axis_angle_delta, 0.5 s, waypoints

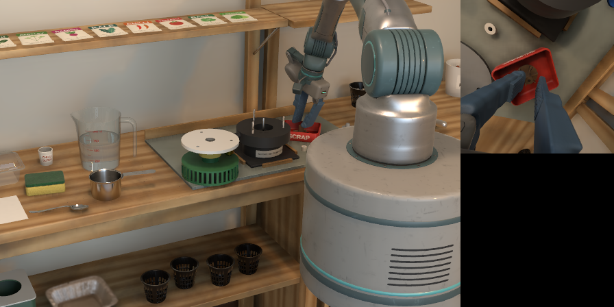R 762 1 60, 20 14 -97, 82 52 25, 23. Base. Camera -1252 515 867, 90 -14 -41, -15 -99 2

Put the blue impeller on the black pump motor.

position: 2.8 15.6 1.6; rotation: 0.25 -0.61 -0.75 13.5; gripper: 3.2
base: 0.0 0.0 0.0
